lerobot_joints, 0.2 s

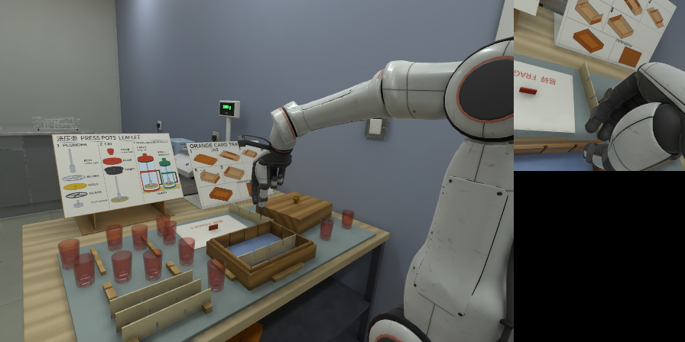R joints 14 -10 114 -28 46 14, 568 -144 1000, 4 0 -100, 85 -52 3, 13, tips 21 50 177, 33 83 178, 9 84 178, -14 57 93, -31 55 84. Torso joints 370. Base. Camera 4 405 1278, 71 -66 -23, -67 -74 6
{"j1.pos": 14.1, "j2.pos": -10.1, "j3.pos": 113.9, "j4.pos": -27.6, "j5.pos": 46.0, "j6.pos": 14.4, "grip.pos": 9, "thumb_x.pos": 21.4, "thumb_y.pos": 49.6, "thumb_z.pos": 176.7, "index_x.pos": 33.4, "index_y.pos": 83.3, "index_z.pos": 177.7, "middle_x.pos": 8.6, "middle_y.pos": 83.6, "middle_z.pos": 177.7, "ring_x.pos": -13.7, "ring_y.pos": 56.9, "ring_z.pos": 93.3, "little_x.pos": -30.6, "little_y.pos": 55.5, "little_z.pos": 84.4, "t1.pos": 370.2, "forward.pos": 0.0, "left.pos": 0.0, "turn_left.pos": 0.0}

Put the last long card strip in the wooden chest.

{"j1.pos": 11.8, "j2.pos": -3.9, "j3.pos": 107.6, "j4.pos": -38.2, "j5.pos": 50.9, "j6.pos": 28.4, "grip.pos": 9, "thumb_x.pos": 20.7, "thumb_y.pos": 49.2, "thumb_z.pos": 176.8, "index_x.pos": 33.4, "index_y.pos": 83.9, "index_z.pos": 177.7, "middle_x.pos": 8.6, "middle_y.pos": 83.6, "middle_z.pos": 177.7, "ring_x.pos": -13.8, "ring_y.pos": 56.5, "ring_z.pos": 92.9, "little_x.pos": -30.3, "little_y.pos": 55.5, "little_z.pos": 84.4, "t1.pos": 370.1, "forward.pos": 0.0, "left.pos": -0.2, "turn_left.pos": 0.0}
